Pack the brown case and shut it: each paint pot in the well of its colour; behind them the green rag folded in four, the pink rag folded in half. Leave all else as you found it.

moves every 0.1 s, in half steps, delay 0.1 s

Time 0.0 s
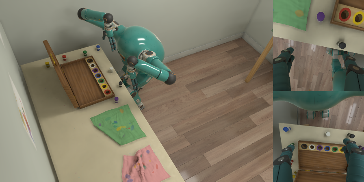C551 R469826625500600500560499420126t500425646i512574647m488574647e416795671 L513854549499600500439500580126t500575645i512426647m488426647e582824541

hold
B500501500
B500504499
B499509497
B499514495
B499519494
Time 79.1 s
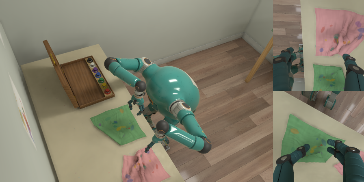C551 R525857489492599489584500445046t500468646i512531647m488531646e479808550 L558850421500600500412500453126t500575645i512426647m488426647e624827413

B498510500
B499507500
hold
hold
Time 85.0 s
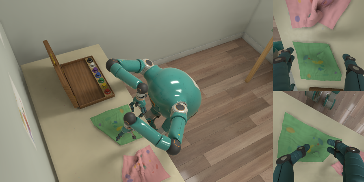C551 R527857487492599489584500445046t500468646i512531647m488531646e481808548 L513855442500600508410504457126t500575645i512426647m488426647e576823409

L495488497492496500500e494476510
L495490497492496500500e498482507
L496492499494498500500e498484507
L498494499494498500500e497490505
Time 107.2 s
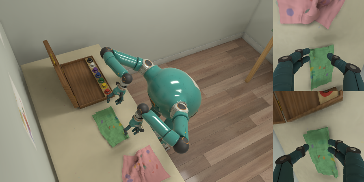C551 R484860509461591484588542522050t500466646i512533647m488533647e468814582 L517859446476596487416473454046t500532646i512470647m488469647e587818408

R499504471497536488500 L514496441514500474500
R499504471497536488500 L513498451511500479500
R499504471495534489500 L508498465508500484500
R499504471495534489500 L505498478504500491500
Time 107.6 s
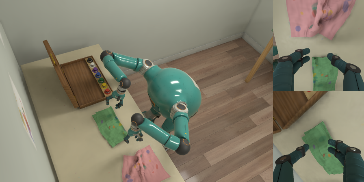C551 R484861502467594493594532493050t500466646i512533647m488533647e469814571 L521858433497600499412497452046t500532646i512470647m488469647e589821407

R499504471497534488500e507498471
R499504471497536488500e509498469
R499504471495536489500e506500476
R499504471495534489500
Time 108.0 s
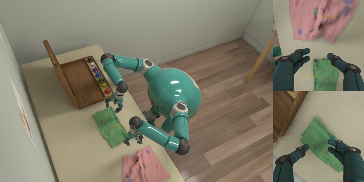C551 R484862497474596498592525470050t500466646i512533647m488533647e470814566 L521858431500600500412500452046t500532646i512470647m488469647e588821407

R499504471495534489500
R499504471497536488500
R499504471497536488500
R499504471495534489500
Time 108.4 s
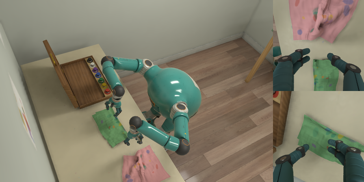C551 R484863490482598501582515446050t500466646i512533647m488533647e472815560 L521858431500600500412500452046t500532646i512470647m488469647e588821407

R500504473495534487500
R500504473497534486500
R499504471497534488500
R500508473496532491500
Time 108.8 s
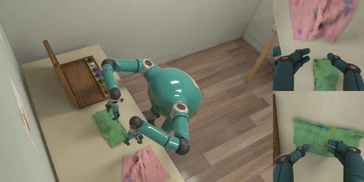C551 R484864484492600502566506425050t500466646i512533647m488533647e473817556 L521858431500600500412500452046t500532646i512470647m488469647e588821407

R499512480496528493500e503504489
R499522486499520494500e500508494
R500536492499510496500e496514499
R501538496500504498500
